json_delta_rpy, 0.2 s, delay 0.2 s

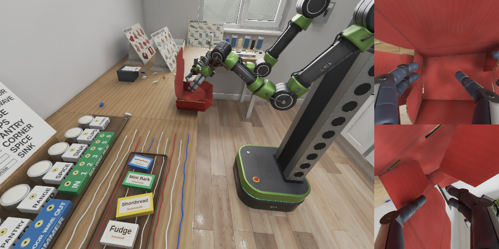R 665 -89 87, 18 95 -25, -88 27 39, 43, tips 0 -29 145, 12 30 147, -12 31 146. L 657 42 108, 56 9 -82, -15 -97 -21, 72, tips 0 46 146, 12 -43 147, -12 -43 147. Base. Camera 636 887 506, 4 -79 -62, -100 -8 4

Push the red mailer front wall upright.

{"right": {"grip": 0.41, "thumb": {"thumb_x": 0.0, "thumb_y": -1.1, "thumb_z": 0.1}}, "left": {"position": {"x": -19.7, "y": 3.9, "z": 5.8}, "rotation": {"roll": 6.8, "pitch": -4.5, "yaw": -10.8}, "grip": 0.56}}
